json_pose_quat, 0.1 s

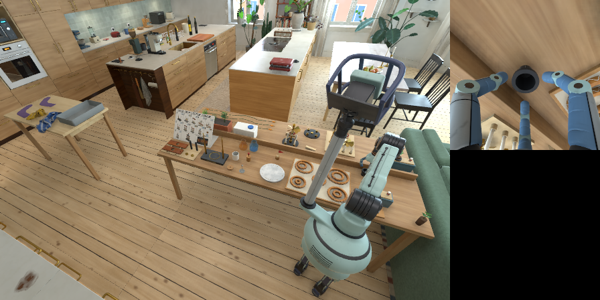R 602 147 71, 1 0 -100, -77 64 0, 66, tips 0 -41 146, 36 21 146, -36 20 146. Base. Camera -851 -57 1236, 43 61 -66, 79 -61 -5
{"arm": {"position": [0.602, 0.147, 0.071], "rotation": [0.004, -0.423, 0.906, 0.000], "gripper": 0.066, "thumb": [0.000, -0.041, 0.146], "index": [0.036, 0.021, 0.146], "middle": [-0.036, 0.020, 0.146]}, "base": [0.000, 0.000, 0.000]}

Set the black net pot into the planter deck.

{"arm": {"position": [0.602, 0.147, 0.057], "gripper": 0.057, "thumb": [0.000, -0.037, 0.146], "index": [0.032, 0.019, 0.146], "middle": [-0.032, 0.018, 0.146]}}
